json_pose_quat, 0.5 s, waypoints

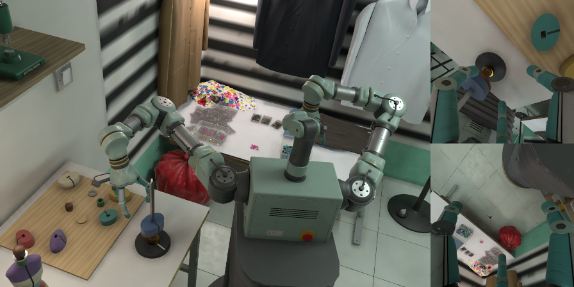R 380 -94 170, 0 0 -100, 0 100 0, 142, tips 0 -82 147, 71 41 147, -71 41 147. L 10 512 126, -20 -25 -95, 54 78 -32, 92, tips 0 56 147, 46 -27 148, -45 -26 147. Base. Camera -988 294 1191, 79 -3 -62, 3 -100 8
{"right": {"position": [0.380, -0.094, 0.170], "rotation": [0.001, 0.000, -1.000, 0.001], "gripper": 0.142, "thumb": [0.000, -0.082, 0.147], "index": [0.071, 0.041, 0.147], "middle": [-0.071, 0.041, 0.147]}, "left": {"position": [0.010, 0.512, 0.126], "rotation": [0.061, -0.298, -0.940, 0.152], "gripper": 0.092, "thumb": [0.000, 0.056, 0.147], "index": [0.046, -0.027, 0.148], "middle": [-0.045, -0.026, 0.147]}, "base": [0.000, 0.000, 0.000]}

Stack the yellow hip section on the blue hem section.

{"right": {"position": [0.381, -0.095, 0.169], "rotation": [0.000, 0.000, -1.000, 0.000]}, "left": {"position": [0.128, 0.589, 0.099], "rotation": [0.170, -0.313, -0.934, 0.032], "gripper": 0.108, "thumb": [0.000, 0.062, 0.146], "index": [0.053, -0.031, 0.147], "middle": [-0.054, -0.031, 0.146]}}
